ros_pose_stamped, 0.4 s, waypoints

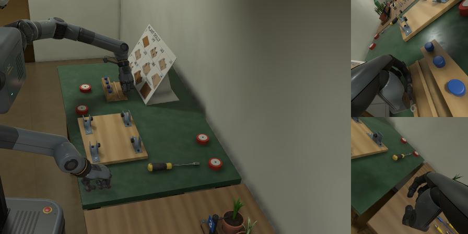R 492 -370 944, 1 0 -100, 87 49 1, 8, tips 17 29 107, 25 64 109, 6 44 75, -13 40 66. L 519 481 812, 1 1 -100, -43 90 0, 0, tips 18 -35 106, 25 -56 108, 6 -43 71, -13 -40 63. Base. Camera 644 -1416 2022, 7 81 -58, 100 -2 9
right_pose: {position: {x: 0.4924, y: -0.3702, z: 0.9436}, orientation: {x: 0.503, y: 0.864, z: 0.001, w: 0.003}}
right_gripper: {position: 0.0078}
right_thumb: {thumb_x: 0.0172, thumb_y: 0.0293, thumb_z: 0.1073}
right_index: {index_x: 0.0255, index_y: 0.0637, index_z: 0.1093}
right_middle: {middle_x: 0.0056, middle_y: 0.0435, middle_z: 0.0746}
right_ring: {ring_x: -0.0131, ring_y: 0.0404, ring_z: 0.0663}
left_pose: {position: {x: 0.5191, y: 0.4814, z: 0.8125}, orientation: {x: -0.220, y: 0.975, z: 0.003, w: 0.005}}
left_gripper: {position: 0.0000}
left_thumb: {thumb_x: 0.0176, thumb_y: -0.0348, thumb_z: 0.1064}
left_index: {index_x: 0.0248, index_y: -0.0560, index_z: 0.1082}
left_middle: {middle_x: 0.0056, middle_y: -0.0434, middle_z: 0.0711}
left_ring: {ring_x: -0.0132, ring_y: -0.0403, ring_z: 0.0632}
base: {forward: 0.0000, left: 0.0000, turn_left: 0.000}

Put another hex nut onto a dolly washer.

right_pose: {position: {x: 0.4927, y: -0.3699, z: 0.9437}, orientation: {x: 0.503, y: 0.864, z: 0.001, w: 0.003}}
right_thumb: {thumb_x: 0.0172, thumb_y: 0.0294, thumb_z: 0.1073}
right_index: {index_x: 0.0257, index_y: 0.0638, index_z: 0.1092}
right_middle: {middle_x: 0.0056, middle_y: 0.0435, middle_z: 0.0747}
right_ring: {ring_x: -0.0133, ring_y: 0.0407, ring_z: 0.0662}
left_pose: {position: {x: 0.5191, y: 0.4815, z: 0.8162}, orientation: {x: -0.220, y: 0.975, z: 0.003, w: 0.005}}
left_thumb: {thumb_x: 0.0182, thumb_y: -0.0370, thumb_z: 0.1056}
left_index: {index_x: 0.0248, index_y: -0.0536, index_z: 0.1071}
left_middle: {middle_x: 0.0056, middle_y: -0.0435, middle_z: 0.0670}
left_ring: {ring_x: -0.0132, ring_y: -0.0408, ring_z: 0.0597}
